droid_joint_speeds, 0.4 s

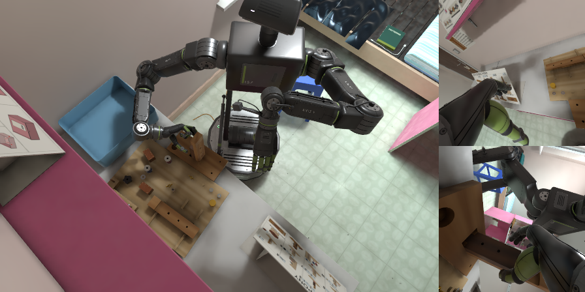R joints -6 59 4 102 129 -93 -164, 330 -270 132, 45 79 -41, -88 48 -3, 65, tips 15 7 124, 23 87 126, 6 87 126, -10 41 64, -22 40 56. L joints 112 19 -81 110 78 -98 89, 427 -4 352, 0 0 -100, -100 0 0, 96, tips 15 12 123, 21 -106 124, 4 -106 125, -13 -107 122, -28 -104 102. Torso joints 406. Base. Camera 762 -107 1261, -36 -3 -93, -11 99 1

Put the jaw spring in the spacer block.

[-0.17, 0.06, 0.27, 0.02, 0.10, -0.11, 0.03, 0.33, 0.000, 0.000, 0.000, 0.000, 0.000, 0.000, 0.000, 0.000, 0.000, 0.000, 0.000, 0.005, 0.002, 0.000, 0.004, 0.00, 0.00, 0.00, -0.01, 0.00, 0.00, -0.01, 0.00, 0.000, 0.000, 0.000, 0.000, 0.000, 0.000, 0.000, 0.000, 0.000, 0.000, 0.000, 0.000, 0.000, 0.000, 0.000, -0.004, 0.000, 0.000, 0.000]
